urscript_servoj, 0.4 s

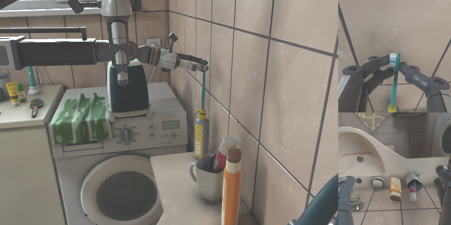R joints 5 114 219 0 -114 -95, 633 -221 436, 0 0 -100, 0 100 0, 126, tips 0 -75 146, 12 74 147, -12 74 147. L joints -3 88 193 9 -13 80, 898 119 343, 96 -8 -25, -9 -100 -1, 7, tips 0 14 145, 12 -12 146, -12 -7 146. Torso joints 700. Camera 627 -793 567, 16 91 -38, 98 -18 -3
servoj([0.0876, 1.9872, 0.219, 0.0005, -1.9878, -1.6573]) # right
rq_move(0) # right
set_thumb([0.000, -0.075, 0.146]) # right
set_index([0.012, 0.074, 0.147]) # right
set_middle([-0.012, 0.074, 0.147]) # right
servoj([-0.0491, 1.5420, 0.193, 0.1613, -0.2274, 1.3956]) # left
rq_move(241) # left
set_thumb([0.000, 0.014, 0.145]) # left
set_index([0.012, -0.012, 0.146]) # left
set_middle([-0.012, -0.007, 0.146]) # left
set_torso([0.700])

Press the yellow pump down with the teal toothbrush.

servoj([0.0873, 1.9866, 0.220, 0.0004, -1.9879, -1.6571]) # right
servoj([-0.0489, 1.5285, 0.194, 0.1695, -0.2211, 1.3868]) # left
rq_move(255) # left
set_thumb([0.000, -0.009, 0.132]) # left
set_index([0.012, 0.007, 0.137]) # left
set_middle([-0.012, 0.010, 0.137]) # left
